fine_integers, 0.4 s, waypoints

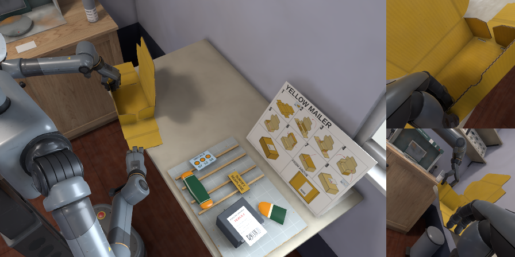R 325 -89 860, 28 36 -89, 52 72 46, 59, tips 17 8 124, 27 84 125, 6 84 125, -16 84 121. L 483 273 901, -18 13 -97, -82 52 22, 0, tips 17 -38 122, 24 -53 122, 6 -51 122, -13 -48 119. Base. Camera 21 -731 2019, 41 42 -81, 71 -70 0
32451,-8902,86015,9021,27642,6674,5935,1719,822,12387,2693,8388,12492,560,8427,12476,-1591,8408,12106,48283,27315,90122,14547,-26618,-3124,0,1682,-3796,12220,2404,-5257,12228,560,-5077,12209,-1270,-4805,11880,0,0,0

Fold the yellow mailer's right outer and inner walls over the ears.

33501,-6617,81124,8363,27421,7792,4893,1721,1906,12381,2682,7772,12479,560,8118,12455,-1612,8339,12105,48366,27420,89115,14466,-26603,-3188,0,2110,-6720,10813,2308,-4012,11664,560,-4611,11967,-1306,-4656,11823,-5,-1,-3
